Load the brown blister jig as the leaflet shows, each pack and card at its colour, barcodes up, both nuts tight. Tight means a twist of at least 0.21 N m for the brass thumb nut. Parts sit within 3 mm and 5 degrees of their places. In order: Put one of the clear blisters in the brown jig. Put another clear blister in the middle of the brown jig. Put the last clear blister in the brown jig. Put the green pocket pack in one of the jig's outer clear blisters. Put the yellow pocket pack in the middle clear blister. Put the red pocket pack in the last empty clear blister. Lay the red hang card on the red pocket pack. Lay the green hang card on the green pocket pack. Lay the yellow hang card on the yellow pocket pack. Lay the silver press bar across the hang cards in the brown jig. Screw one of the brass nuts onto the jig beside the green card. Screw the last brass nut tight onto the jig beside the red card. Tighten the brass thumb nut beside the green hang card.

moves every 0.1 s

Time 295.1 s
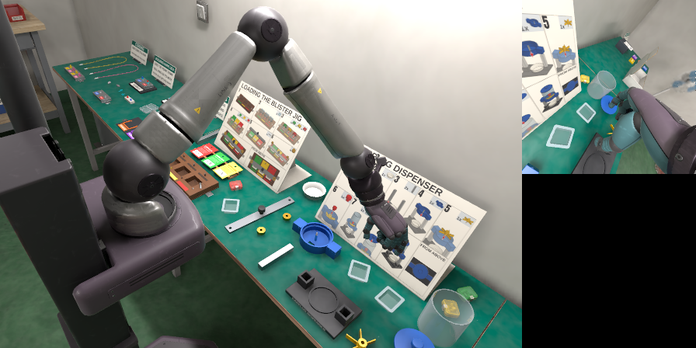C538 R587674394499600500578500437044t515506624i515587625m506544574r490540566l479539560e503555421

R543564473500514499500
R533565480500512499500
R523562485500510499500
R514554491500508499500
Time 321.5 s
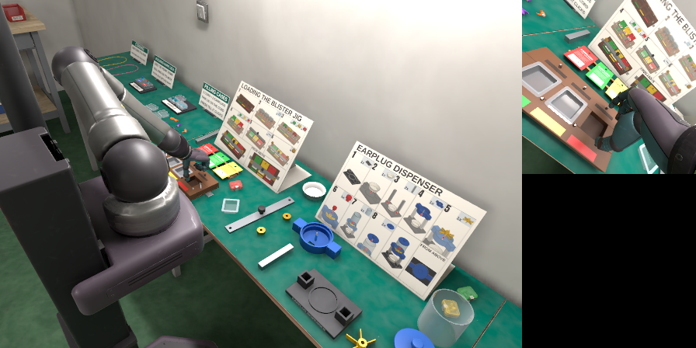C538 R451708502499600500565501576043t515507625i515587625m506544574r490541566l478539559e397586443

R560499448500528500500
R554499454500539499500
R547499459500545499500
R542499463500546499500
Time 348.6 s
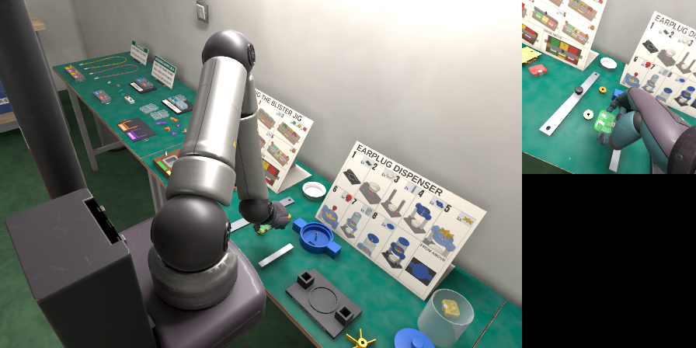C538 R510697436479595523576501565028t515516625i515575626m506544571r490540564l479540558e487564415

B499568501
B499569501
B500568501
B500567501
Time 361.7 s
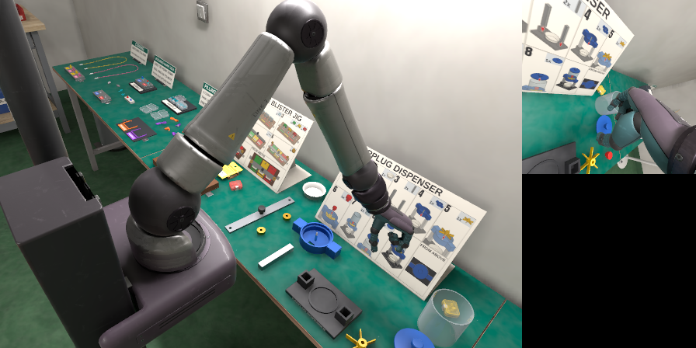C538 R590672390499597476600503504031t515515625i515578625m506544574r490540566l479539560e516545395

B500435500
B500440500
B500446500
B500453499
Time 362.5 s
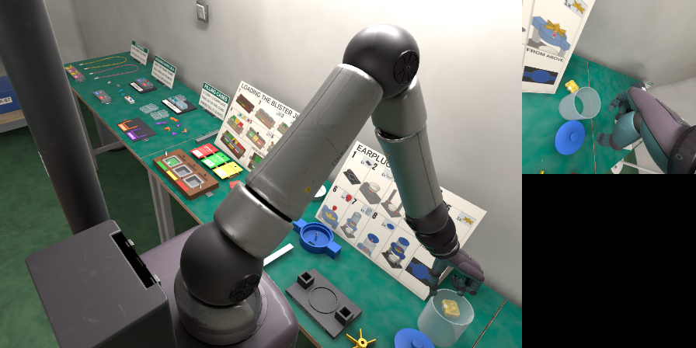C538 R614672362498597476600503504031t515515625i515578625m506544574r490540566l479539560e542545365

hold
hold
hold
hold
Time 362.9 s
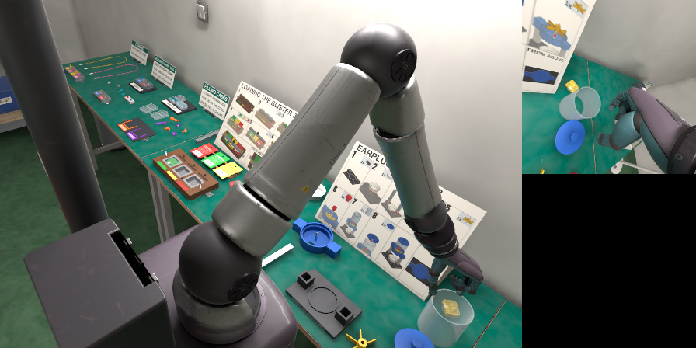C538 R613672363499597475600503504031t515515625i515578625m506544574r490540566l479539560e542545365

hold
hold
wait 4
R498500500
hold
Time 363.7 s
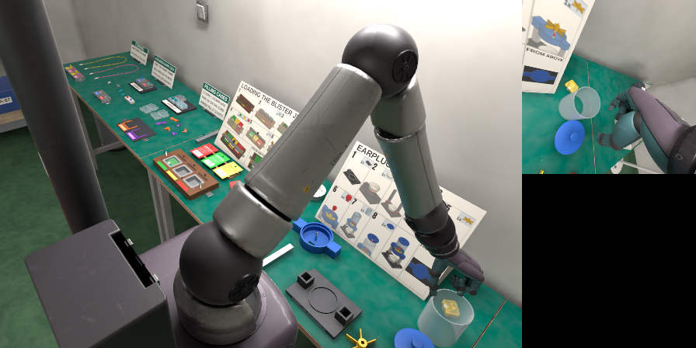C538 R614672362498597476600503504031t515515625i515578625m506544574r490540566l479539560e542545365

hold
hold
hold
R504495502
R510491505500499500500
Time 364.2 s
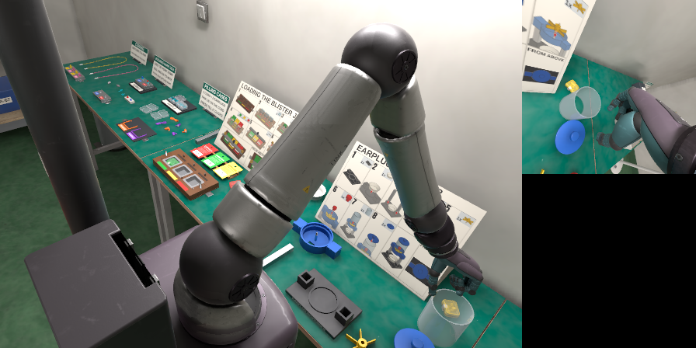C538 R614672363498597475600503504031t515515625i515578625m506544574r490540566l479539560e542545365

R521487510501497500500
R530487515501496500500
R536496525501495500500
R537509534501495500500
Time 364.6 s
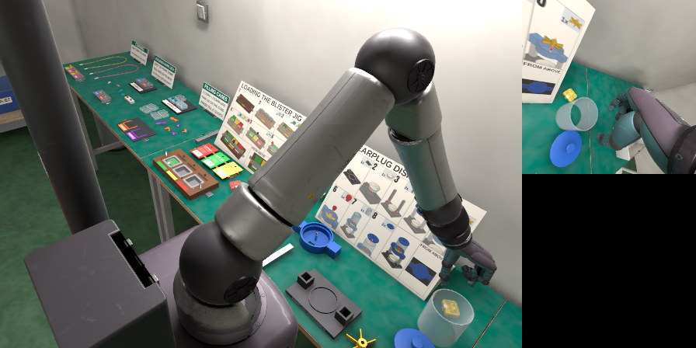C538 R622669368499597476600503508031t515515625i515578625m506544574r490540566l479539560e546545358

R531525540
R523537542501497500500e525543518
R516545541501499500500e521548525
R514549538501500500500e519552525
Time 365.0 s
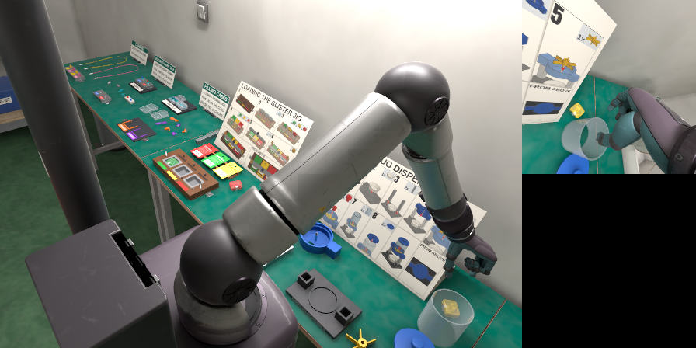C538 R632679381499597477599503512031t515515625i515578625m506544574r490540566l479539560e555558362

R521546524501502500500e522552515
R529542509501503500500
R528540497
R521540491
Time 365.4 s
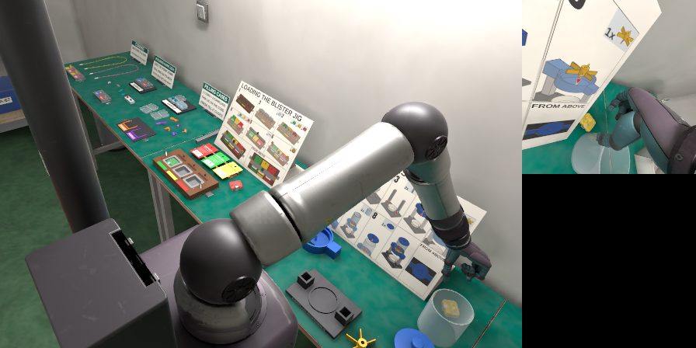C538 R640694386498597477600504509031t515515625i515578625m506544574r490540566l479539560e563574364

R511538493
R505534496501500499500
R501527499
R499520499
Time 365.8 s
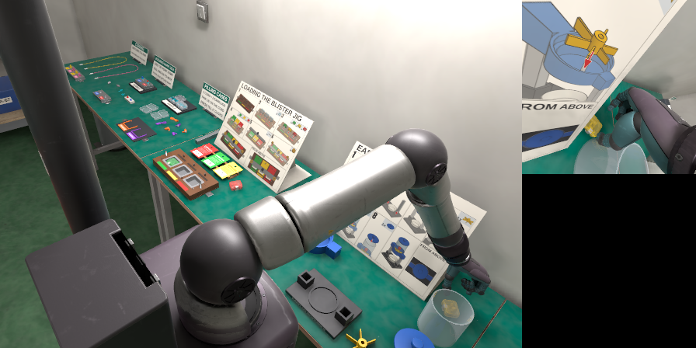C538 R643706385498598478600504509031t515515625i515578625m506544574r490540566l479539560e566585365

R499511499
hold
hold
hold
hold
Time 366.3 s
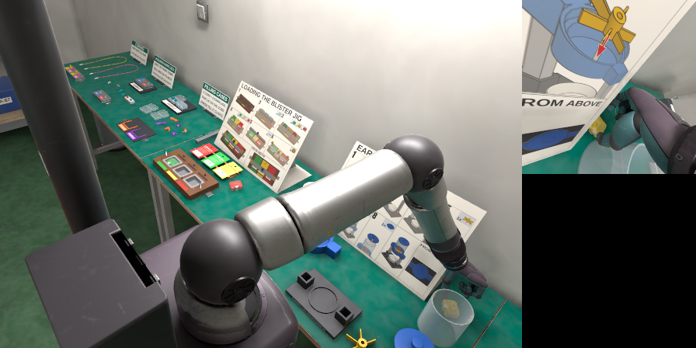C538 R643709385499598478600503509031t515515625i515578625m506544574r490540566l479539560e567588365

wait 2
R498505498500501500500
R498511498e500511503
R497518497e500516504
R497521497e500519505
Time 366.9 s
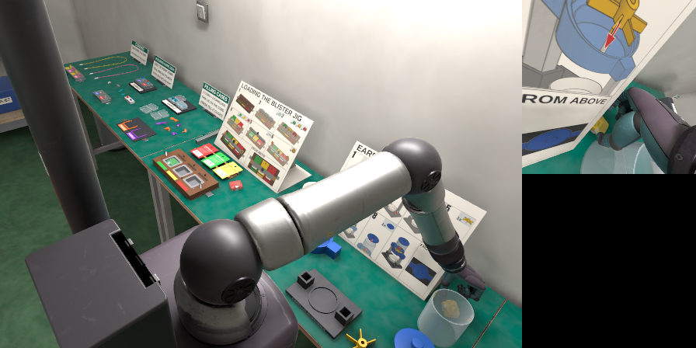C538 R642712384498598478600503508031t515515625i515578625m506544574r490540566l479539560e567590366

R498519497e501518503
R498515498e501515502
Re500509502
R499504500
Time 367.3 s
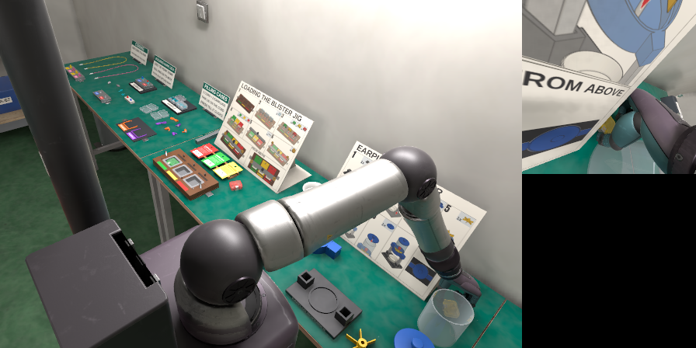C538 R642717384498598478600503508031t515515625i515578625m506544574r490540566l479539560e567595367

hold
hold
hold
R499499499t500506500i500494500
Rt500502500i500499500
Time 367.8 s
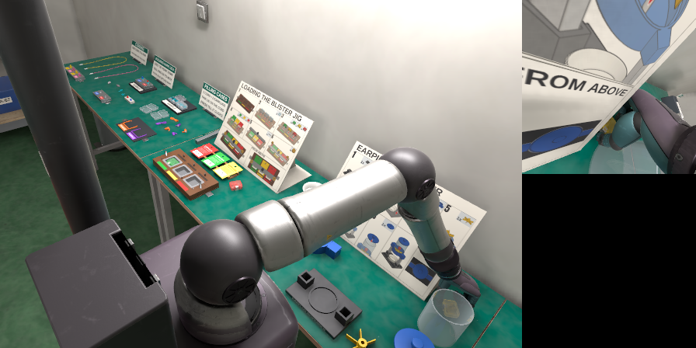C538 R642718384499598478600503508030t515516625i515578625m506544574r490540566l479539560e567595367

Rt500503500i500497500m500500498r500500498l500500499
Rt500505500i500496500m501500500r500500499l501500500
Rm500500501l501500500
Ri500496500m500500501r500500501
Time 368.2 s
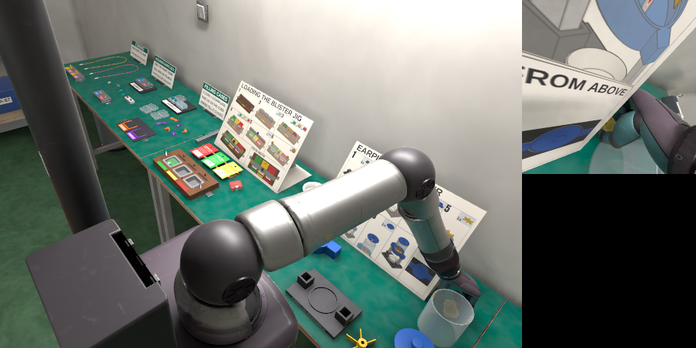C538 R642718384499598478600503508022t515521625i515573625m507543574r490540565l479539559e567595367

Rt500501500i500499500
Rt500503499i500497499m500500498r500500499l500500499
Rt500504499m500500497r500500498l500500498
Rr500500497
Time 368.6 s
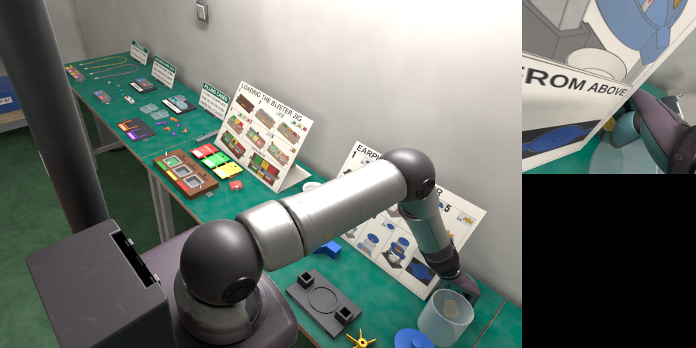C538 R642718384499598478600503508021t515522624i515573625m506544572r490540565l479539558e567595367

Ri500497500m500500498l500500498
Rr500501498
Rm500500499
hold
hold
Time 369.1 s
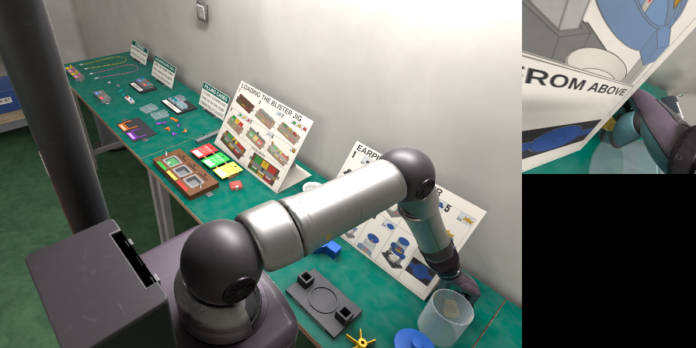C538 R642718384499598478600503508021t515522624i515573625m506543571r490541562l479539557e567595367

R499492499
R499482499
R500468499
R500457499e498465492
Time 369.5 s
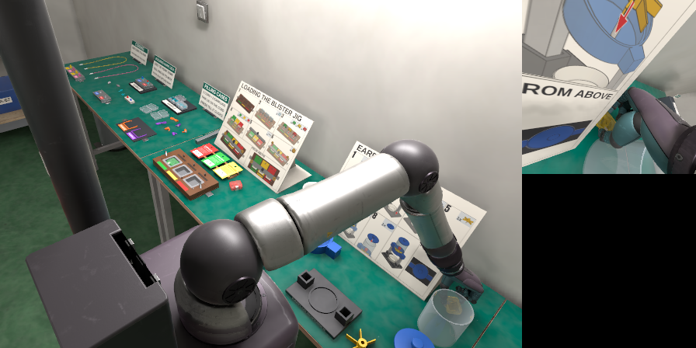C538 R642711384499598478600503508021t515522624i515573625m506543571r490541562l479539557e566591367

R503446501e498459487
R505440502e497457484
R502441502e496458483
R493447503500499501500e491459487
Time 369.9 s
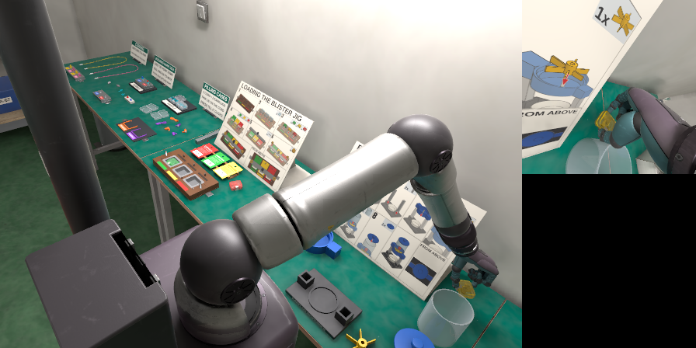C538 R643693385499598478600503508021t515522624i515573625m506543571r490541562l479539557e565577363

R473462503500496501500
R453475501500493501500
R438487500500490500500
R433493499500489500500e450468540
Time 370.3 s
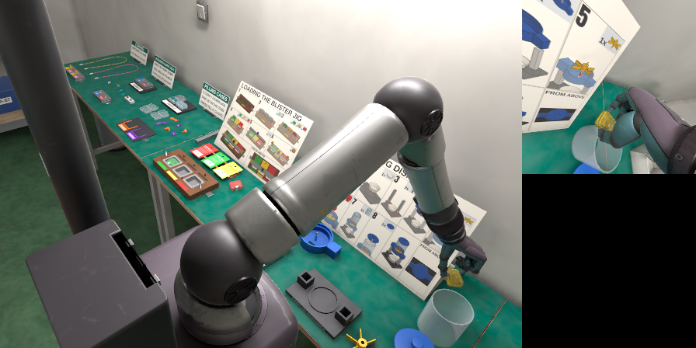C538 R629685386501598478599503516021t515522624i515573625m506543571r490541562l479539557e557563365

R438497498500489500500e447479546
R447498497500491501500e454486538
R453499496500492501500
R451500495500491501500
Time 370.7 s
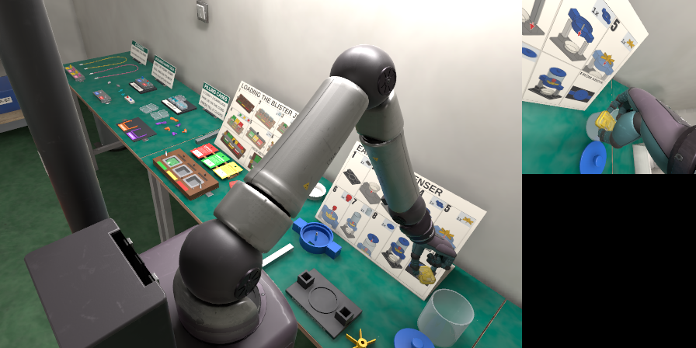C538 R611684386503598478596503527021t515522624i515573625m506543571r490541562l479539557e542556378

R443501495500488501500
R436501496500485500500
R432501498501483500500
R430501499501482500500
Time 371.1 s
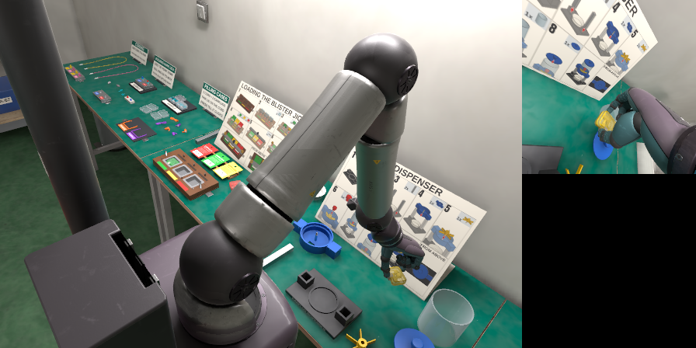C538 R591685385506597479591503542021t515522624i515573625m506543571r490541562l479539557e544549367

R430501499501482500500
R430502499500482500500
R430503498500482501500
R430504499500481501500
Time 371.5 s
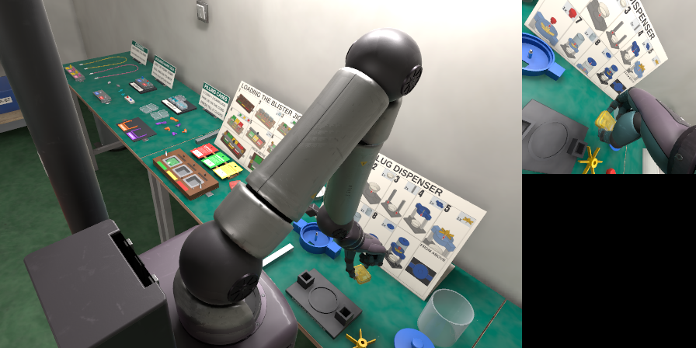C538 R568685386510597480580503559021t515522624i515573625m506543571r490541562l479539557e544546365

R430506499500482501500e500508510
R436509501500483500500
R445514504500485500500
R465519507500487500500
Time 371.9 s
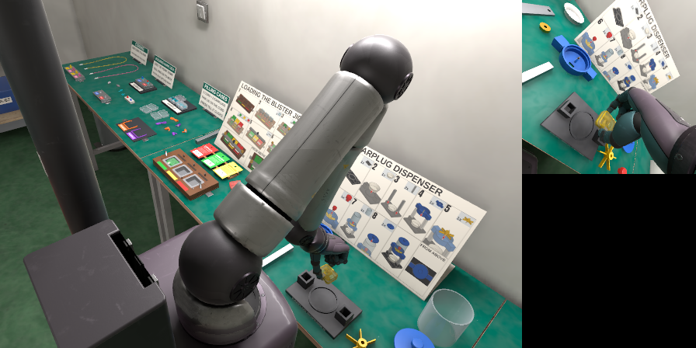C538 R548689387514597483568503574021t515522624i515573625m506543571r490541562l479539557e544550370

R488523509500489501500
R505522509501492501500
R510519506501494501500
R507513503
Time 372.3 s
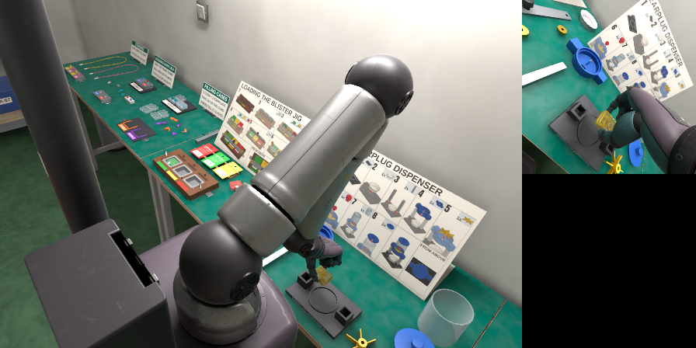C538 R548696391515598484560504580021t515522624i515573625m506543571r490541562l479539557e547558373

R503507500
hold
hold
hold
B500501500
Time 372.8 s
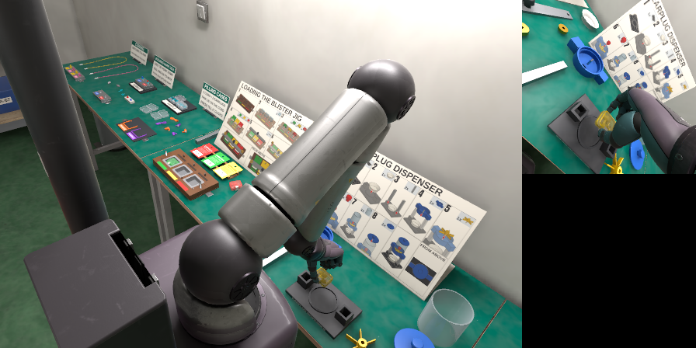C538 R549697391515598485560504580021t515522624i515573625m506543571r490541562l479539557e549560373

B500504500
B500510500
B500517500
B500524500
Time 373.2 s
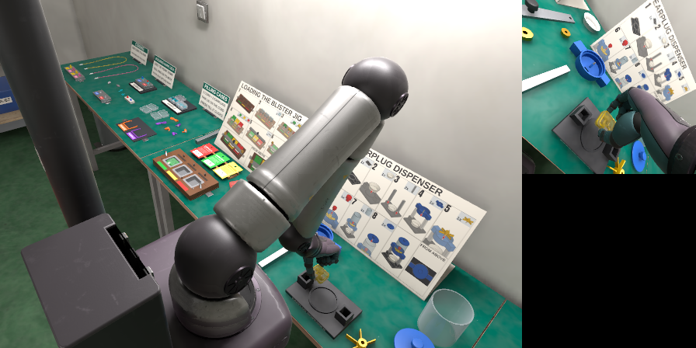C538 R546697394515598485560504580021t515522624i515573625m506543571r490541562l479539557e547560376

B500530500
B499536501
B499542501
B500547500
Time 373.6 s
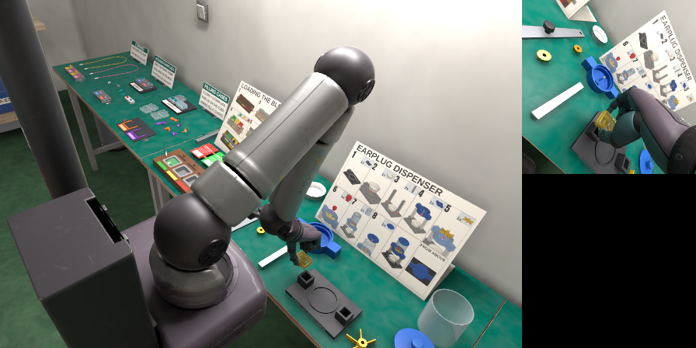C538 R535697406515598485560504580021t515522624i515573625m506543571r490541562l479539557e537560387

B500552500
B500557500
B499561501
B499564501
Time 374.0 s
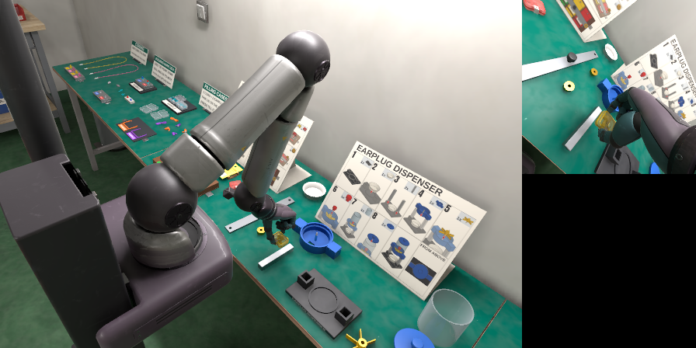C538 R519697425515598485559504580021t515522624i515573625m506543571r490541562l479539557e521560405

B499567501
B500570500
B500572500
B500574501
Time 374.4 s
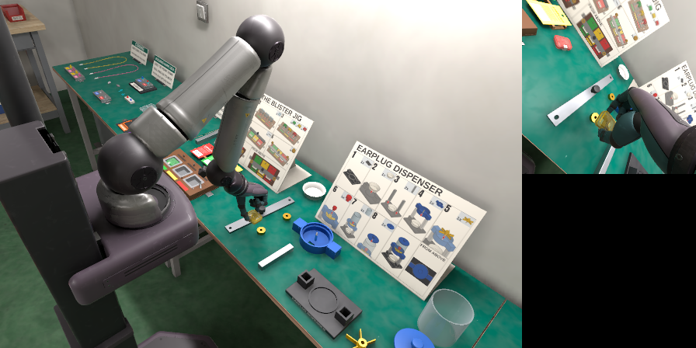C538 R499697448515598485559504580021t515522624i515573625m506543571r490541562l479539557e502560427

B499575501
B499575501
B499574500
B499572500
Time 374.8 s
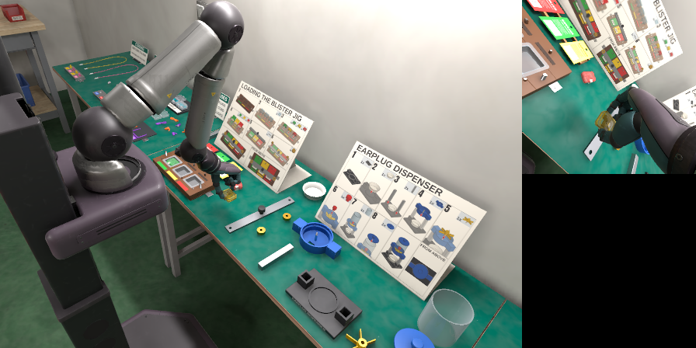C538 R478697472515598485559504580021t515522624i515573625m506543571r490541562l479539557e481560452

B499571500
B500569501
B500566501
B500562501
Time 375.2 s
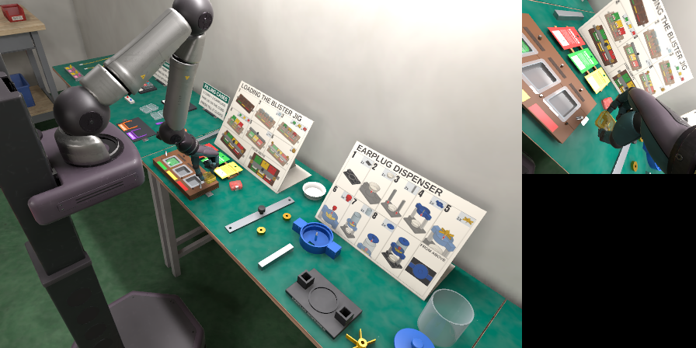C538 R459697494515598485559504581021t515522624i515573625m506543571r490541562l479539557e461560474

B499558500
B499554500
B499549500
B500544501
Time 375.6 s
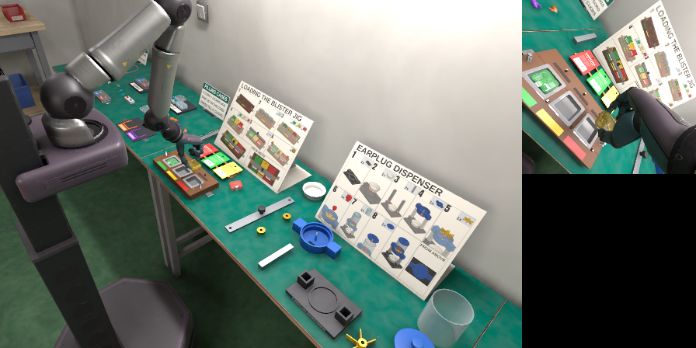C538 R444697510515598485559504581021t515522624i515573625m506543571r490541562l479539557e446560491

B500539501
B500533500
B500526500
B500519500
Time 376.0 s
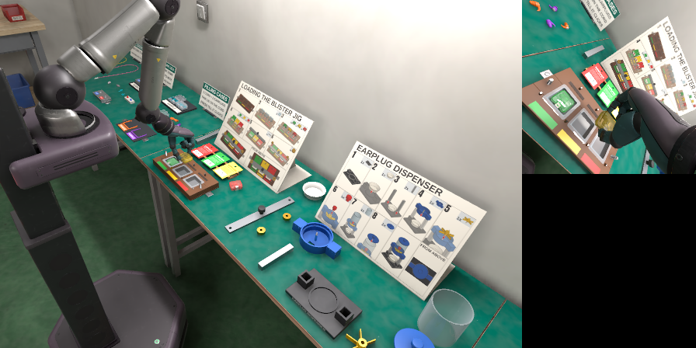C538 R435697521515598485559504581021t515522624i515573625m506543571r490541562l479539557e436560502

B500513500
hold
hold
hold
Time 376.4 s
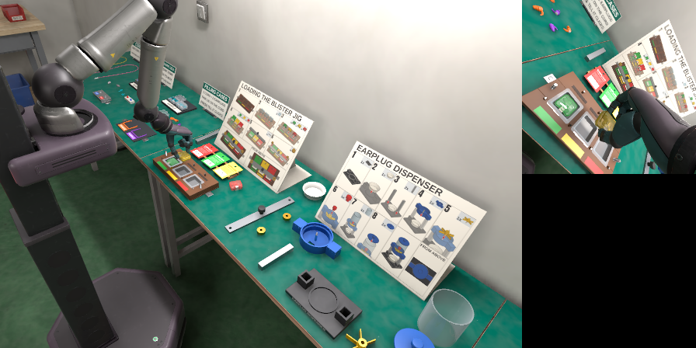C538 R434697522515598485559504581021t515522624i515573625m506543571r490541562l479539557e434560504

hold
hold
hold
hold
hold
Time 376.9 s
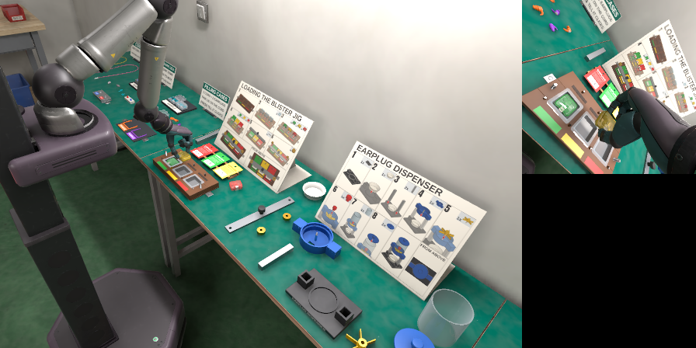C538 R434697522515598485559504581021t515522624i515573625m506543571r490541562l479539557e434560504

hold
hold
R501499498
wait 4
R496505496500501500500
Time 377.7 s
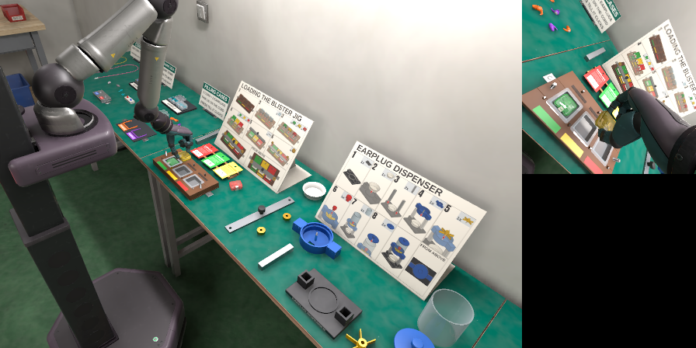C538 R434697522515598485559504581021t515522624i515573625m506543571r490541562l479539557e434560504

R493511494500502500500
R492521494500504500500
R495527496501505500500
R497526497
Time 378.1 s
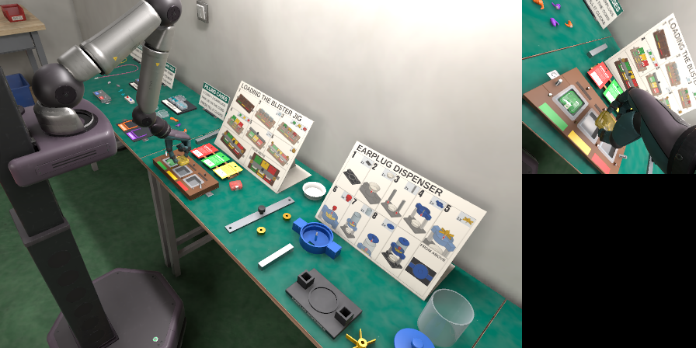C538 R432703521514598484562504579021t515522624i515573625m506543571r490541562l479539557e436567508

R499521498500503500500
R499512498
hold
hold
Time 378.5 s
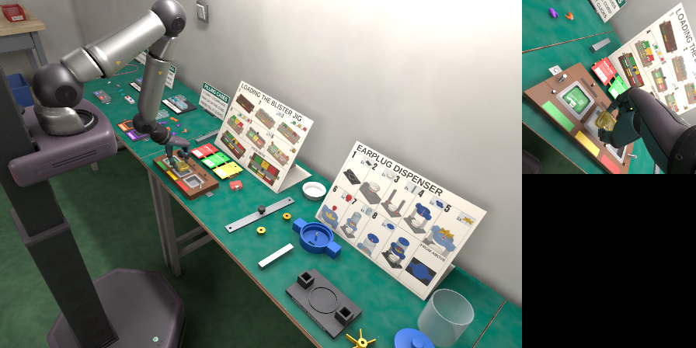C538 R432708520514598484564504577021t515522624i515573625m506543571r490541562l479539557e437573510

hold
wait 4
R500504499
R499509498501499499500
R499511498
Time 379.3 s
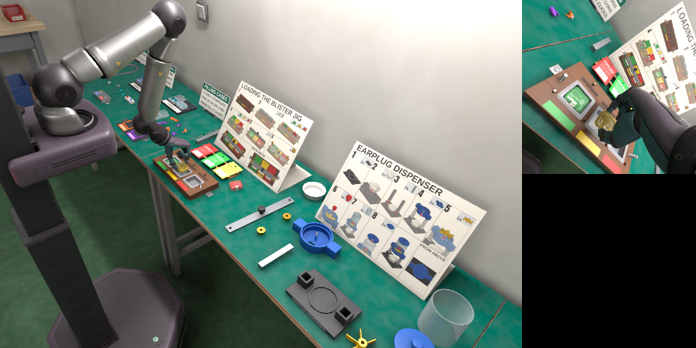C538 R432709520514598484564504577021t515522624i515573625m506543571r490541562l479539557e438575510

R499510499
hold
R500503499
hold
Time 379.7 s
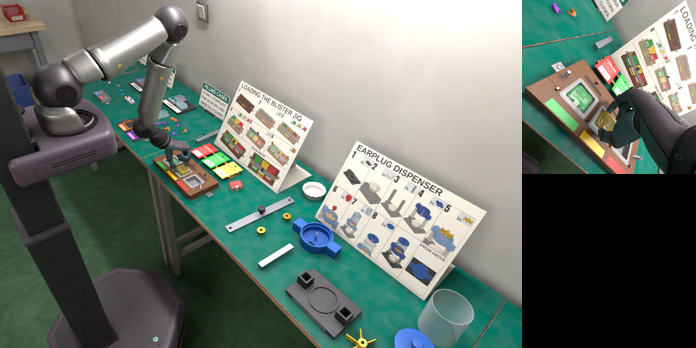C538 R432712520515598485563503578021t515522624i515573625m506543571r490541562l479539557e438578511

hold
hold
Rt499502500
Rt500501500i500499500
Rt500499500i500501500
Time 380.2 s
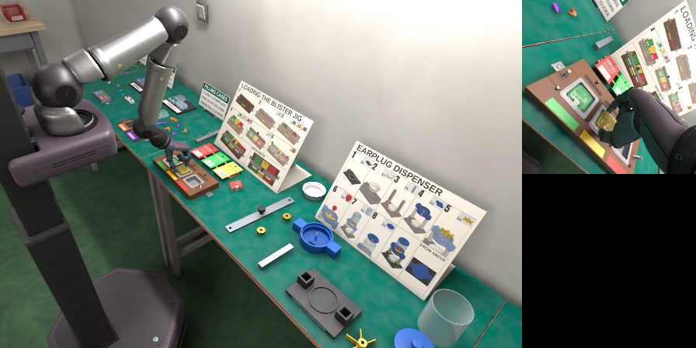C538 R432712520515598485563503578022t515521625i515573625m506543571r490541562l479539557e438578511

Rt501497500i500504500
Rt500495500i500505500
Rt500495500
Rm500500502r500500502l500500501
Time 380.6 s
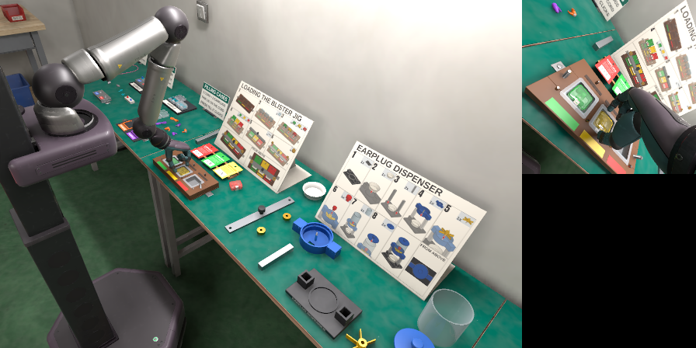C538 R432712520515598485563503578028t515517625i515577625m506543571r490541562l479539557e438578511

Rm500500503l500500502
hold
Rm500500502r500500502l500500502
hold
Rr500499501
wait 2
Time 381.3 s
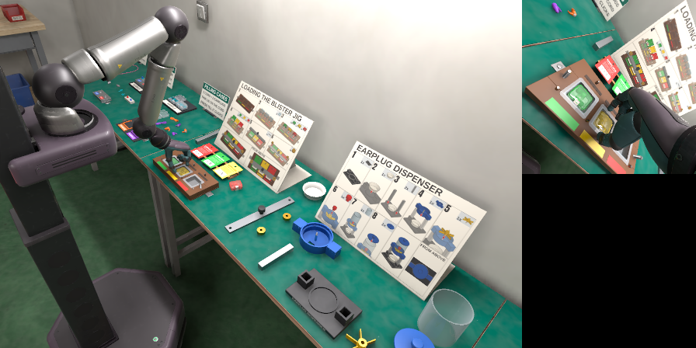C538 R432712520515598485563503578030t515516625i515578625m506543574r490540566l478539560e438578511

R503494498500499500500
R508489497500497501500
R522487493501492502500
R537490490503485503500
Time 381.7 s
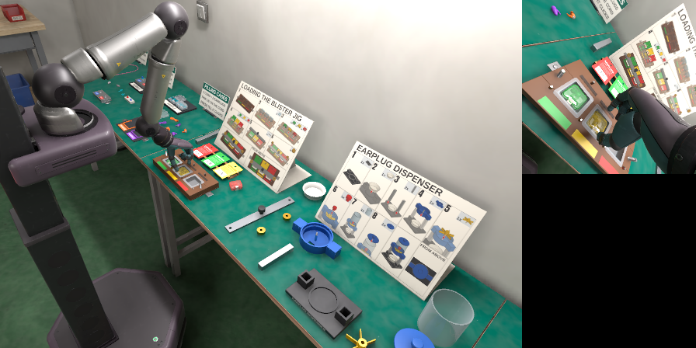C538 R435709519514598486559503581030t515516625i515578625m506543574r490540566l478539560e439575508

R551494485504478504500e537483438
R558497483504472506500e542487420
R555498481503472506500
R544498483502477504500
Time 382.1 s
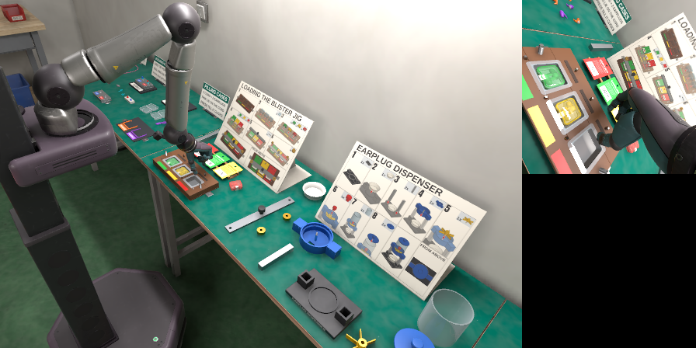C538 R453708515511599494533502594030t515515625i515578625m506543574r490540566l478539560e451570486

R532499487501483503500
R523499491501487503500
R520500493501489503500e514507451
R519499494501489503500e513511445
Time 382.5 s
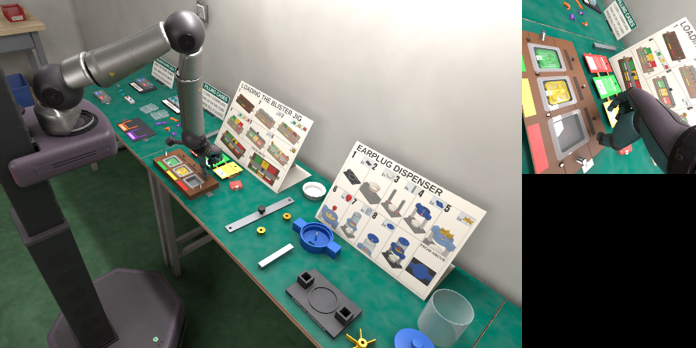C538 R461708512509600496518502598030t515515625i515578625m506543574r490540566l478539560e456570469

R519499494501490502500e512514441
R519499495502489502500e509516442
R521499494501490501500e506516451
R523500493501489501500e503510476
